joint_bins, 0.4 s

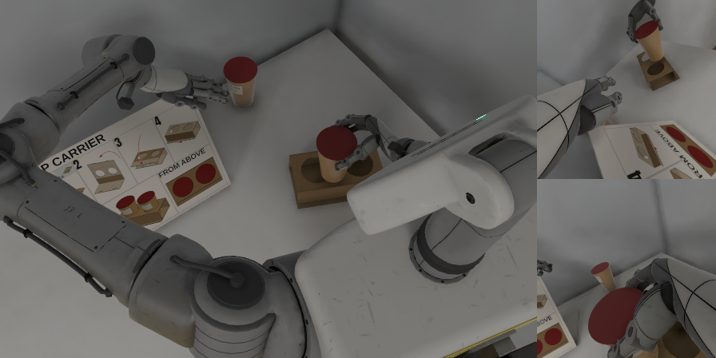R joints -8 37 -41 134 -13 -48 106, 463 -123 209, 33 74 -58, 91 -41 0, 78, tips 10 -5 134, 24 90 135, 7 89 135, -11 84 131. L joints 74 58 -81 92 119 -53 -53, 643 197 246, -4 5 -100, 0 100 5, 40, tips 30 -104 101, 29 -155 104, 5 -165 110, -19 -157 105. Torso joints 923. Base. Camera -51 238 1162, 45 -16 -88, -36 -93 -1

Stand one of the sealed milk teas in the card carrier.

105 144 159 120 135 155 137 155 128 128 128 128 128 128 128 128 128 128 128 128 128 128 128 128 128 128 128 98 128 128 128 128 128 128 128 128 128 128 128 128 129 128 128 128
